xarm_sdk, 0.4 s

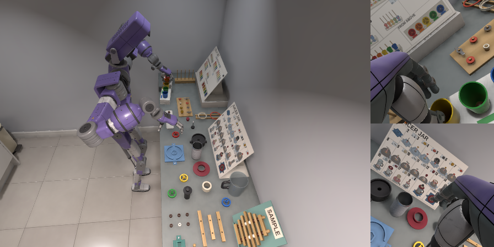R 292 -390 1193, 0 0 -100, 100 0 0, 96, tips 15 -12 123, 21 106 124, 4 106 125, -13 107 122. L 295 354 984, 0 0 -100, -100 8 0, 29, tips 15 -24 125, 23 -69 125, 6 -69 125, -10 -40 66. Base. Camera 267 -1187 2070, 9 69 -72, 100 -9 4
right.set_servo_cartesian([291.9, -390.0, 1192.8, -180.0, 0.0, 89.9])
right.set_gripper_position(850)
right.move_thumb(15.0, -12.0, 123.1)
right.move_index(21.1, 105.6, 124.2)
right.move_middle(4.0, 106.3, 125.3)
right.move_ring(-12.5, 106.7, 121.6)
left.set_servo_cartesian([294.6, 353.5, 983.9, 179.9, -0.1, -94.9])
left.set_gripper_position(261)
left.move_thumb(14.9, -24.4, 124.7)
left.move_index(23.5, -68.9, 125.3)
left.move_middle(6.0, -68.7, 125.0)
left.move_ring(-9.7, -40.3, 66.0)
base.move(0.0, 0.0, 0.0)

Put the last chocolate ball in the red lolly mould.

right.set_servo_cartesian([291.8, -389.9, 1192.9, -180.0, 0.0, 89.9])
left.set_servo_cartesian([329.5, 279.7, 985.7, 179.8, -0.1, -96.3])
left.move_thumb(15.3, -24.1, 124.7)
left.move_middle(5.9, -68.9, 124.9)
left.move_ring(-9.7, -40.4, 66.1)
base.move(0.1, 0.1, 0.0)
